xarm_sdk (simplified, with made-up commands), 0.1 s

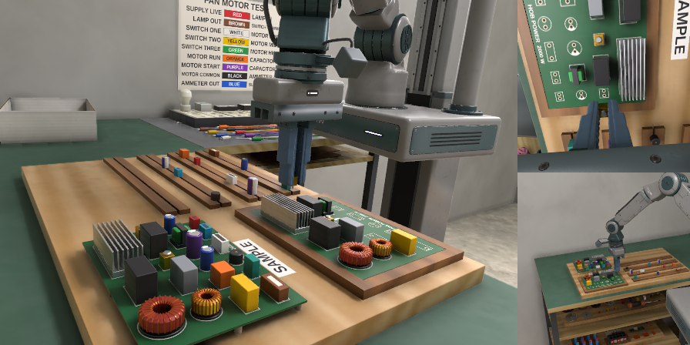R 512 358 77, 0 -1 -100, 99 14 0, 9. Camera 784 785 216, -45 -86 -26, -89 45 6
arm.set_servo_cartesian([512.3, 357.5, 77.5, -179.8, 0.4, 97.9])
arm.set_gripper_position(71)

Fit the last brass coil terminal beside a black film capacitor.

arm.set_servo_cartesian([512.2, 359.8, 63.8, -179.8, 0.4, 97.9])
arm.set_gripper_position(2)
